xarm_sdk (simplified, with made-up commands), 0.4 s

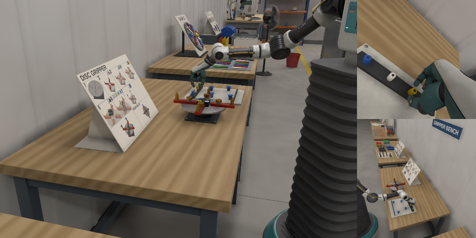R 458 -636 862, 0 0 -100, 89 -45 0, 12, tips 15 28 124, 15 66 125, 6 43 75, -10 40 66, -22 40 59. Base. Camera 1010 991 1327, -25 -90 -36, -97 26 1
arm.set_servo_cartesian([458.2, -635.9, 862.0, 180.0, -0.1, 62.9])
arm.set_gripper_position(105)
arm.move_thumb(15.1, 27.6, 124.1)
arm.move_index(14.9, 65.6, 125.1)
arm.move_middle(6.5, 43.4, 74.7)
arm.move_ring(-9.9, 40.2, 66.1)
arm.move_little(-21.5, 39.5, 59.2)
base.move(0.0, 0.0, 0.0)

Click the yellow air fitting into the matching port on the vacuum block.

arm.set_servo_cartesian([457.4, -635.7, 860.8, 180.0, -0.1, 62.9])
arm.set_gripper_position(21)
arm.move_thumb(15.2, 35.0, 124.1)
arm.move_index(15.7, 58.9, 125.2)
arm.move_middle(6.4, 43.2, 74.8)
arm.move_ring(-9.9, 40.6, 66.1)
arm.move_little(-21.3, 39.5, 59.1)
base.move(0.1, 0.0, 0.0)
